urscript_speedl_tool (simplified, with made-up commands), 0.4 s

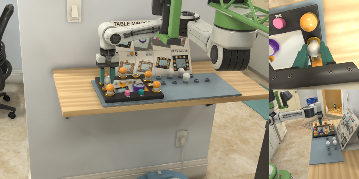R -89 654 1522, 0 100 0, -96 0 -29, 33. Base. Camera 730, 2 41 91, 100 -5 0

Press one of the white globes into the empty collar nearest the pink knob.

speedl(in_tool([0.000, 0.000, 0.039, 0.00, 0.00, 0.00]), a=5)
rq_move(191)
set_base([0.000, 0.000, 0.000])
